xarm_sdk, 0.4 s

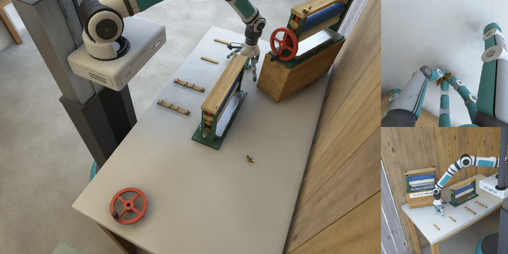R 436 527 14, 0 0 -100, 49 87 0, 10, tips 0 -12 146, 104 -34 136, 7 10 145, -7 11 146, -105 -34 136. Base. Camera 665 -555 928, -27 53 -80, 89 46 0
arm.set_servo_cartesian([435.7, 527.0, 14.1, -179.9, -0.1, 150.5])
arm.set_gripper_position(52)
arm.move_thumb(0.0, -12.3, 145.8)
arm.move_index(104.3, -33.9, 136.1)
arm.move_middle(7.0, 10.4, 145.2)
arm.move_ring(-7.5, 11.4, 146.0)
arm.move_little(-104.7, -34.2, 135.7)
base.move(0.0, 0.0, 0.0)

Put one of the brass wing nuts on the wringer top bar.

arm.set_servo_cartesian([435.5, 526.9, 20.1, -180.0, -0.1, 150.4])
arm.set_gripper_position(0)
arm.move_thumb(0.0, 5.2, 134.0)
arm.move_index(94.3, -30.7, 142.6)
arm.move_middle(-1.3, -1.8, 137.0)
arm.move_ring(1.7, -2.8, 136.1)
arm.move_little(-94.7, -31.0, 142.3)
base.move(-0.1, 0.1, 0.0)
